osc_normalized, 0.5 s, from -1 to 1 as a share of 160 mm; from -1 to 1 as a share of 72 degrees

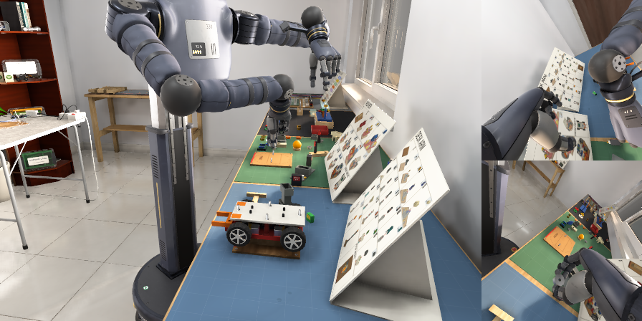R 317 123 911, -1 0 -100, -66 75 1, 17, tips 15 29 124, 24 61 125, 6 61 125, -10 43 55, -22 41 51. L 430 200 1103, 1 0 -100, -87 50 0, 46, tips 15 -5 124, 15 -88 125, 6 -44 74, -10 -40 66, -22 -39 60. Base. Camera 996 -687 1216, -68 66 -33, 70 72 0

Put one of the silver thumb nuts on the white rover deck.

[0.254, -0.500, -0.028, -0.008, 0.002, 0.243, 0.96, 0.000, 0.000, 0.000, 0.000, 0.000, 0.000, 0.000, 0.000, 0.000, 0.000, 0.000, 0.000, 0.000, 0.000, 0.000, 0.000, 0.000, 0.000, 0.000, 0.000, 0.000, 0.04, 0.000, 0.000, 0.000, 0.000, 0.000, 0.000, 0.000, 0.000, 0.000, 0.000, 0.000, 0.000, 0.000, 0.000, 0.000, 0.000, 0.000, 0.000]
